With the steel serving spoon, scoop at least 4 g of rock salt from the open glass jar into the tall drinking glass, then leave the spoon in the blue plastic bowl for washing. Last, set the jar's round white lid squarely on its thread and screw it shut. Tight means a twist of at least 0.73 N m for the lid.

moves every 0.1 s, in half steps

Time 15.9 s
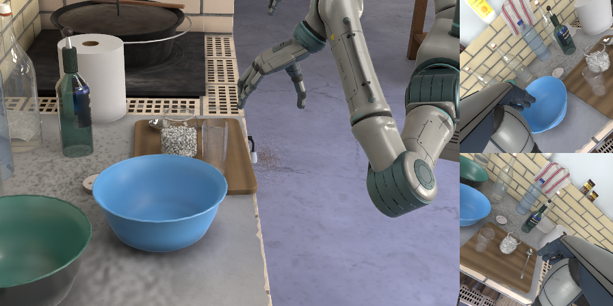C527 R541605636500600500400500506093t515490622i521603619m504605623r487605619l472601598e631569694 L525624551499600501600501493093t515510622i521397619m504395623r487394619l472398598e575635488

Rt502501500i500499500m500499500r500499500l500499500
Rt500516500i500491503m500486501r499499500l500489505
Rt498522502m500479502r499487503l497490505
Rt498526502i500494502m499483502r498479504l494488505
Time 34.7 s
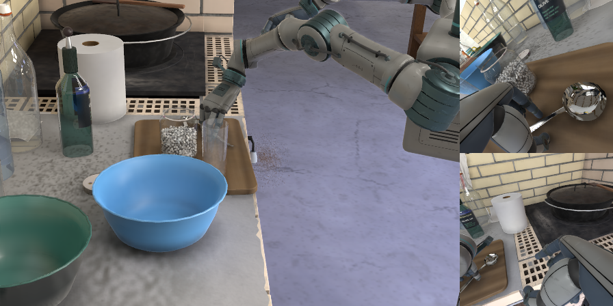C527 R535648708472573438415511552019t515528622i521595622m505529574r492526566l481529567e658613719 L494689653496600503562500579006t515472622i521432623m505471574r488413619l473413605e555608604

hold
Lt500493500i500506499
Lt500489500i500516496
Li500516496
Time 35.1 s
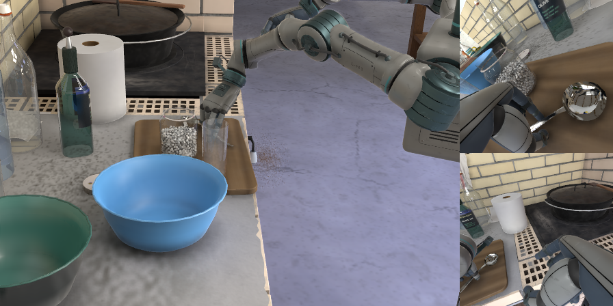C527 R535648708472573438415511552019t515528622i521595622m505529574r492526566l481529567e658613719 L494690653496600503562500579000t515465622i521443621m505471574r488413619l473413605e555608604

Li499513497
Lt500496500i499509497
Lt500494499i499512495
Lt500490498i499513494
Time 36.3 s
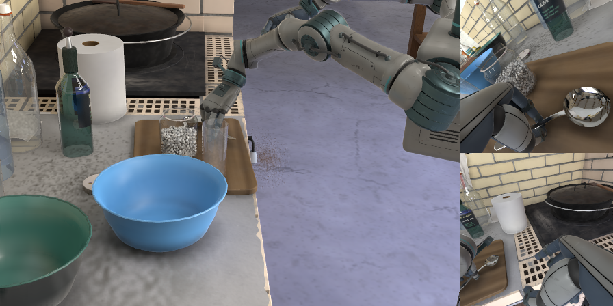C527 R535648708472573438415511552019t515528622i521595622m505529574r492526566l481529567e658613719 L494690653496600503562500579000t515462622i521450619m505470574r488413619l473413605e555608604

Li499499500
Lt500498500i499502499
L500498500
L498488502t500496499i500504498
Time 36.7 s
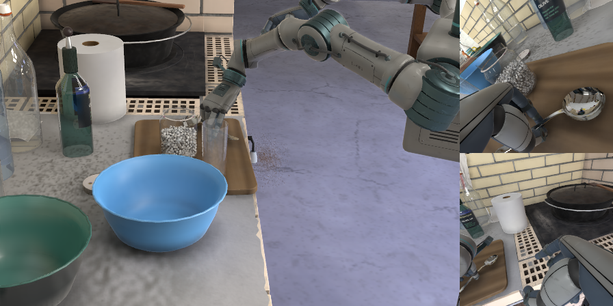C527 R535648708472573438415511552019t515528622i521595622m505529574r492526566l481529567e658613719 L494689653496600503562500579000t515462623i520450619m505471574r488413619l473413605e555608604

L495478503t500495498i500505498
L493464505t500494498i500506498
L491454505t500494497i500506497
L491450507t500498499i500502499
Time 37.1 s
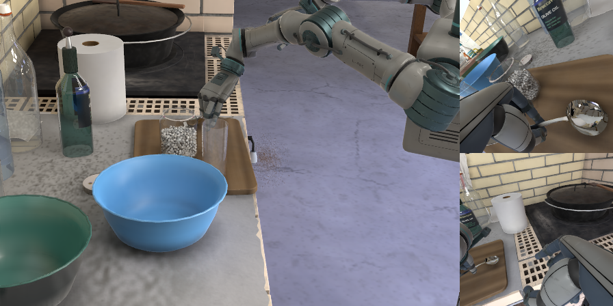C527 R535648708472573438415511552019t515528622i521595622m505529574r492526566l481529567e658613719 L492681654496600503562500579000t515462622i521452618m505471574r488413619l473413605e556606604

L491450507t500499500i500501500
L491450507
L491452507i500501500
L493460507i500499500
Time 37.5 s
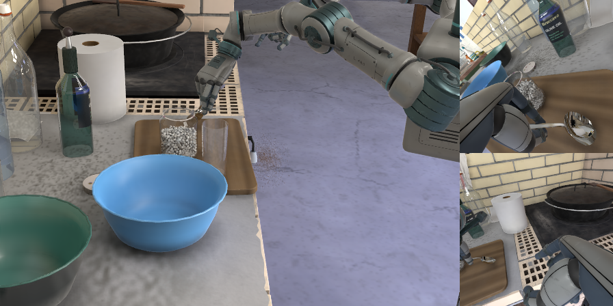C527 R535648708472573438415511552019t515528622i521595622m505529574r492526566l481529567e658613719 L490670656496600503562500579000t515463623i521451619m505471574r488413619l473413605e557604604

L495470505t501496499i500493502
L498484502t501494498i499492502
Lt502494497i499493501
Lt501494497i500500499
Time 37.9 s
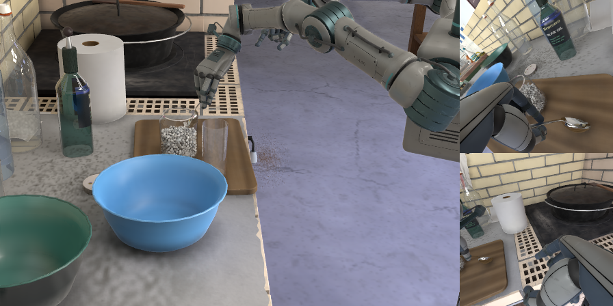C527 R535648708472573438415511552019t515528622i521595622m505529574r492526566l481529567e658613719 L490668656496600503562500579000t516460621i520442621m505471574r488413619l473413605e557604604

Lt501496497i500510496m501501499
L500498500t499499499i500516494r500507500l500507502
Lm501501500r499515501l499518503
Lt499497500m500500501r498516500l498518503
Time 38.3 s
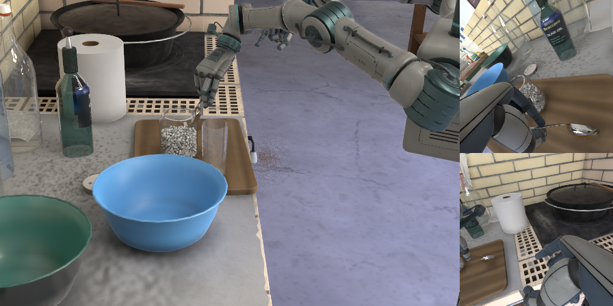C527 R535648709472573438415511552019t515528622i521595622m505529574r492526566l481529567e658613719 L490667656496600503562500579000t515462621i521452618m506471573r487424620l472424607e557604604

Lt500494500r500520496l499518501
Lt501492499r501519495l502517499
Lt502490498r502518493l505516497
Lt503489497r502517492l506515496
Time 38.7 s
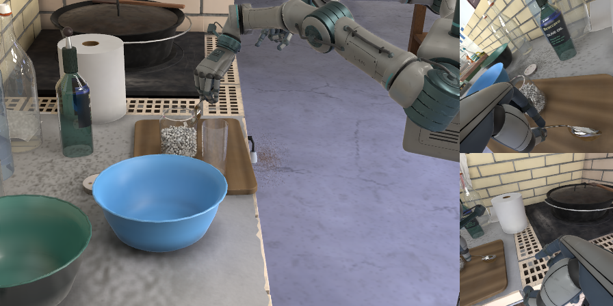C527 R535648708472573438415511552019t515528622i521595622m505529574r492526566l481529567e658613719 L490667656496600503562500579000t514462623i521452618m506471574r488447614l475446606e557604604

Lt504488496r502516490l505514495
Lt504488495r502515489l504511495
Lr502514488l503507496
L500500500t503489494r502513487l502504497
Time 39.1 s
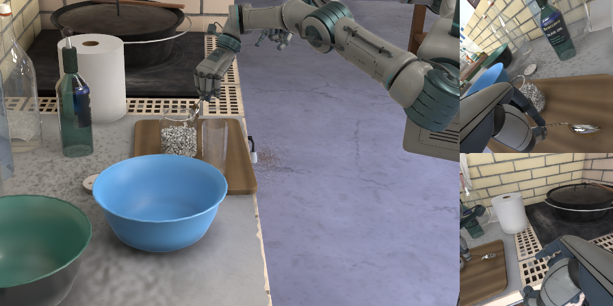C527 R535648709472573438415511552019t515528622i521595622m505529574r492526566l481529567e658613719 L490667656496600503562500579000t515461622i521451618m506471574r490466600l479459601e557604604

hold
hold
Lt499501501r500498504l498492504
Lt499501502r498487513l496485506
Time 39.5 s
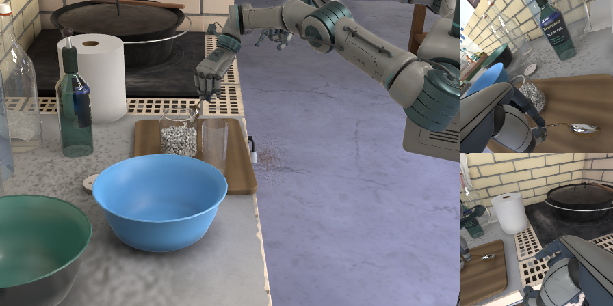C527 R535648708472573438415511552019t515528622i521595622m505529574r492526566l481529567e658613719 L490667656496600503562500579000t515463622i521453618m506471573r491469598l477456602e557604604

Lt499500502r498486513l497484506
Lt500496501r498485511l498483504
Lt502491498r499483510l500483502
Lt503487496r499482508l500482501
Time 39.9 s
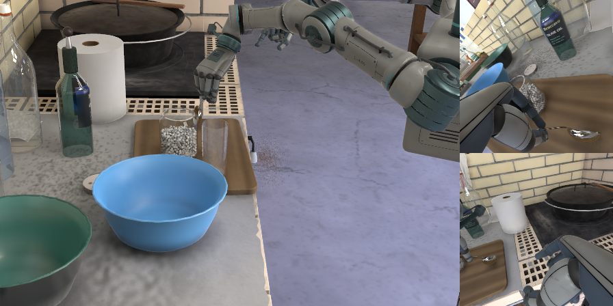C527 R535648708472573438415511552019t515528622i521595622m505529574r492526566l481529567e658613719 L490667656496600503562500579000t514465624i521455617m506471574r489448614l475434607e557604604

Lt504484492r500482507l499483499
Lt504483489r499481505l498483498
Lt504483487r499481503l498487497
hold
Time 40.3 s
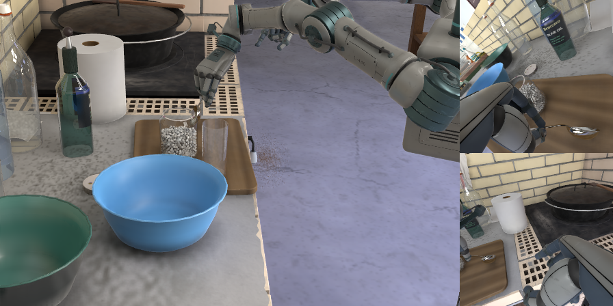C527 R535648708472573438415511552019t515528622i521595622m505529574r492526566l481529567e658613719 L490667656496600503562500579000t514462620i521453617m506471573r488424620l472414605e557604604

Lt501499502r499488500
Lt502499505
L502502500t503495504m500500502
L505510495502502500500t501498502e492488487
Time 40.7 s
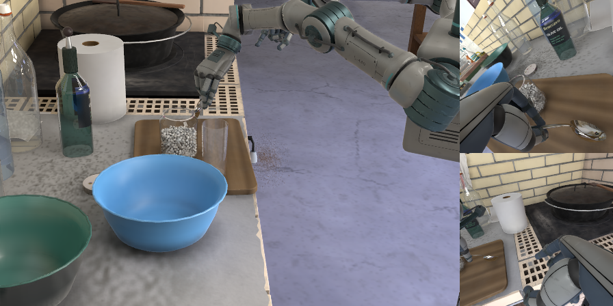C527 R535648709472573438415511552019t515528622i521595622m505529574r492526566l481529567e658613719 L490668656496600503562500578000t516464625i521453617m506470575r487416620l472412605e557604604

L510518487502504500500t501494498m499502501
L513526482500506500500t500493495m499502500
L517532478500508500500t500491492m499503499
L519536478500508500500m501502498
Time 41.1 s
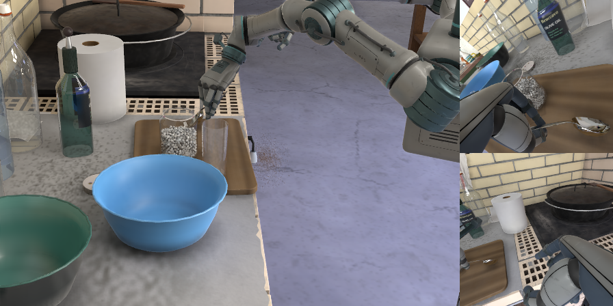C527 R535648708472573438415511552019t515528622i521595622m505529574r492526566l481529567e658613719 L494674652496600504566500575000t515462621i521454617m504473574r487415620l472412605e556598600

L517536480500508500500t500497498m501500499r500499500
L512536484500508498500t501498501m501498500r500498500
L512536486500508498500t501498501
L510536487500508500500
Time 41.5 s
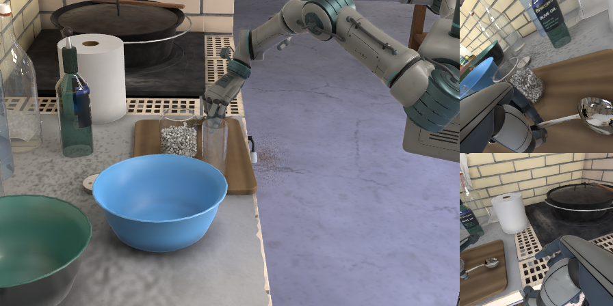C527 R535648708472573438415511552019t515528622i521595622m505529574r492526566l481529567e658613719 L497682648497600504570500571000t514464622i521455616m505471573r487414620l472412605e556595598

L510534487500508500500
L510530489500506500500e493502495
L507524493500506500500
L503514496
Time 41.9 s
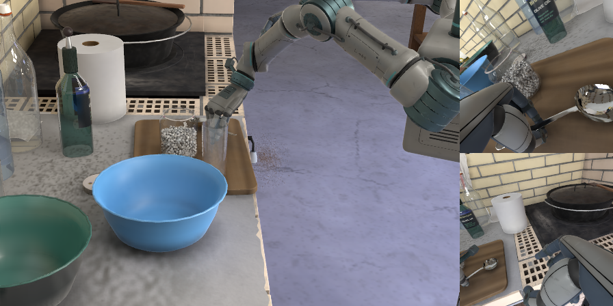C527 R535648708472573438415511552019t515528622i521595622m505529574r492526566l481529567e658613719 L498688647497600504574500567000t515464622i521455616m505471573r487414620l472412605e555595597

L500504498
hold
hold
Lt500508500i500488505
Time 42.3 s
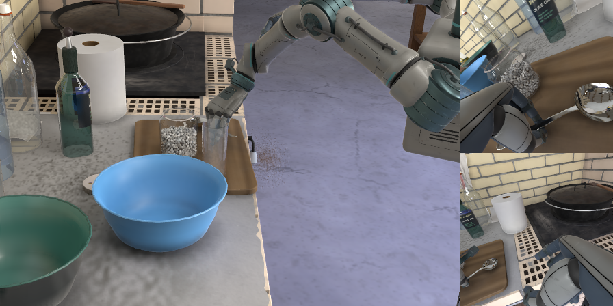C527 R535648709472573438415511552019t515528622i521595622m505529574r492526566l481529567e658613719 L498688646497600504574500567000t515464622i521455616m505471573r487414620l472412605e555595597

L500500500i500482506
Li500483505
Li500487503
hold
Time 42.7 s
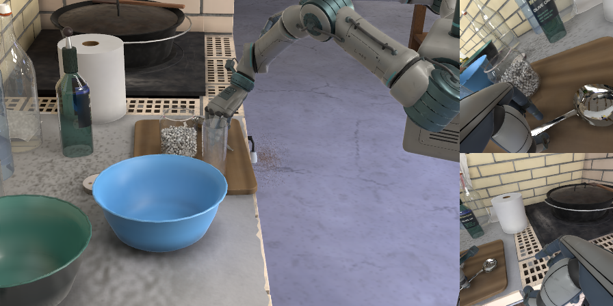C527 R535648708472573438415511552019t515528622i521595622m505529574r492526566l481529567e658613719 L498688646497600504574500568004t514472622i521435623m505471573r487414620l472412605e555595597

hold
hold
Li500498500
hold
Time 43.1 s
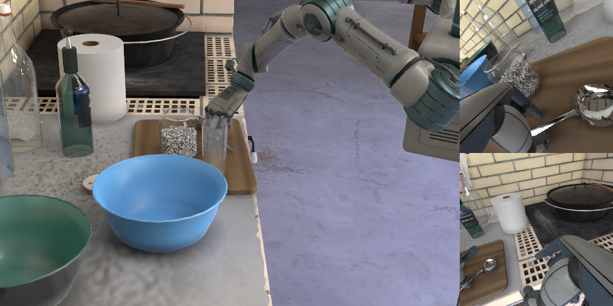C527 R535648708472573438415511552019t515528622i521595622m505529574r492526566l481529567e658613719 L498688646497600504574500568006t514472622i521432623m505471573r487414620l472412605e555595597

hold
L499502506500498500500
L498506512
L498508516500498500500
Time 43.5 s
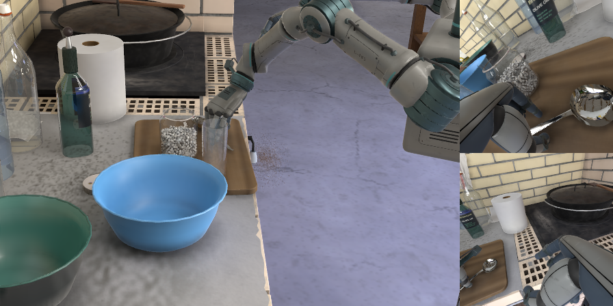C527 R535648708472573438415511552019t515528622i521595622m505529574r492526566l481529567e658613719 L498689648497600504573500568006t514472622i521431624m505471573r487414620l472412605e555596598

L498508516500498500500
L499504510
Lt502501500
Lt503503500
